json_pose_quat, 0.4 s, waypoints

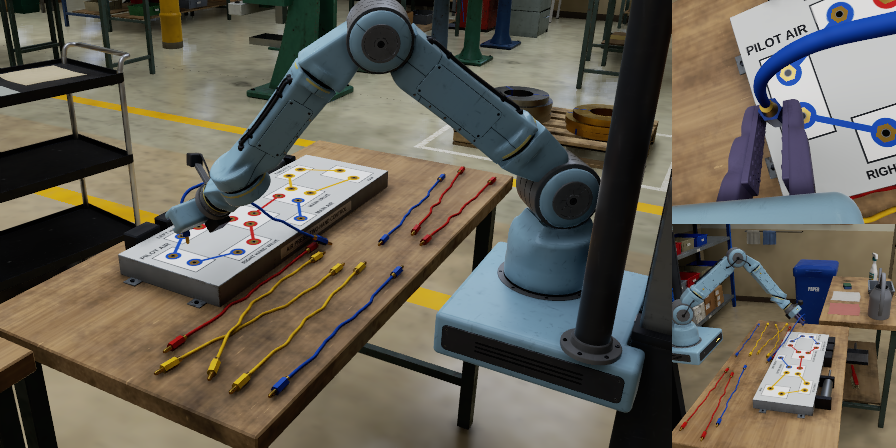R 660 258 132, 73 -11 -67, -15 -99 0, 14. Base. Camera -180 1164 685, 46 -79 -42, -86 -50 1
{"arm": {"position": [0.660, 0.258, 0.132], "rotation": [0.030, 0.911, -0.071, 0.405], "gripper": 0.014}, "base": [0.000, 0.000, 0.000]}

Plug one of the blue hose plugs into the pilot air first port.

{"arm": {"position": [0.700, 0.246, 0.113], "rotation": [0.005, 0.881, -0.005, 0.473], "gripper": 0.000}}
